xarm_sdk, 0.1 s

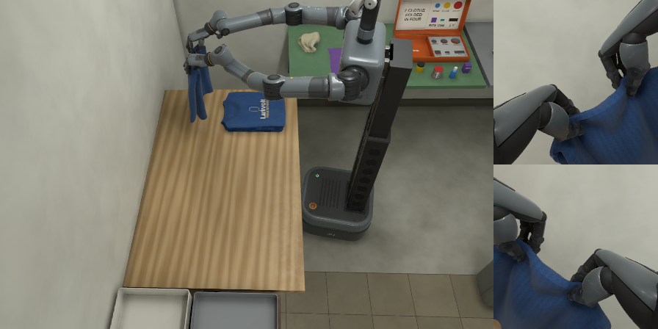R 857 -101 398, 24 21 -95, 91 29 29, 2, tips 16 34 125, 24 52 125, 6 54 125, -13 47 121. L 833 18 397, 42 -8 -90, -91 -8 -41, 3, tips 16 -35 125, 24 -54 126, 6 -54 126, -13 -49 122. Base. Camera 167 1461 1758, 16 -56 -81, -97 -22 -5
right.set_servo_cartesian([857.2, -100.9, 397.5, 162.9, -7.2, 109.7])
right.set_gripper_position(20)
right.move_thumb(16.0, 33.8, 125.1)
right.move_index(23.9, 51.5, 125.3)
right.move_middle(5.6, 53.7, 125.5)
right.move_ring(-12.5, 46.5, 120.9)
left.set_servo_cartesian([832.7, 18.2, 396.8, -155.4, -5.9, -87.8])
left.set_gripper_position(29)
left.move_thumb(15.9, -34.6, 125.1)
left.move_index(24.1, -54.4, 125.7)
left.move_middle(5.6, -54.4, 125.6)
left.move_ring(-12.7, -48.8, 121.7)
base.move(0.0, 0.0, 0.0)

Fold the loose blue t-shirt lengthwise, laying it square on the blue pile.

right.set_servo_cartesian([857.5, -101.1, 391.2, 163.1, -6.5, 109.7])
right.set_gripper_position(0)
right.move_thumb(21.0, 68.9, 110.2)
right.move_index(22.8, 32.9, 117.0)
right.move_middle(5.6, 43.5, 120.4)
right.move_ring(-12.8, 44.3, 119.5)
left.set_servo_cartesian([832.3, 17.7, 389.6, -154.9, -4.9, -88.3])
left.set_gripper_position(0)
left.move_thumb(21.1, -70.1, 109.5)
left.move_index(23.0, -35.3, 117.5)
left.move_middle(5.6, -44.2, 120.5)
left.move_ring(-11.9, -43.8, 119.3)
